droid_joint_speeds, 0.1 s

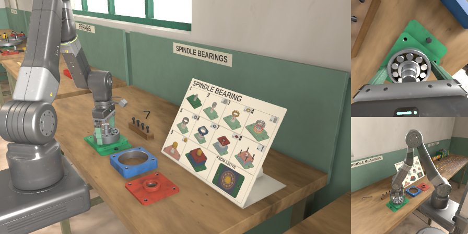R joints -45 40 111 0 28 92, 365 215 34, 0 0 -100, -73 -68 0, 110. Torso joints 536. Base. Camera -71 -929 576, 52 77 -37, 83 -56 -2

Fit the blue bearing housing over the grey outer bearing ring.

[0.02, -0.22, -0.01, 0.00, 0.23, -0.01, 0.00, 0.001, 0.000, 0.000, 0.00]
